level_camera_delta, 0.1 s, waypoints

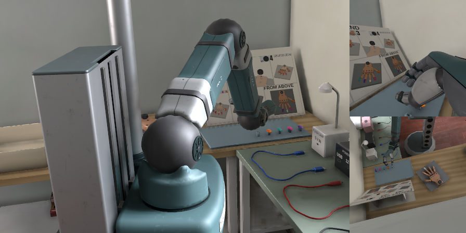R 273 504 1433, -12 57 81, 86 -34 37, 22, tips 15 28 124, 21 65 125, 4 65 125. Base. Camera 591, -2 32 95, 100 6 0

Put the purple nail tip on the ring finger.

R499500500500500500499t500501499i500500500m500501499 B521500499
